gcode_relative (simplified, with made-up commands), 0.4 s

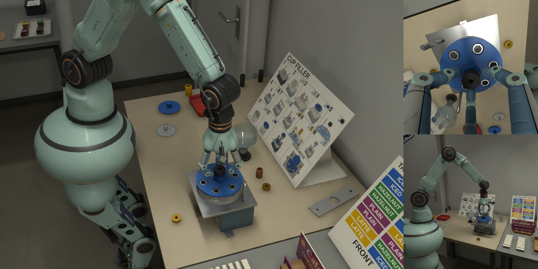R 290 -379 974, 1 0 -100, -71 70 0, 42, tips 0 -29 146, 25 15 146, -25 15 146. Base. Camera 25 -1126 1727, 22 75 -62, 96 -29 -2

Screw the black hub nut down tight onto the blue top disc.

G91 G1 X-0.2 Y0.0 Z-0.9 A-0.6 B0.3 C29.0 S42.1
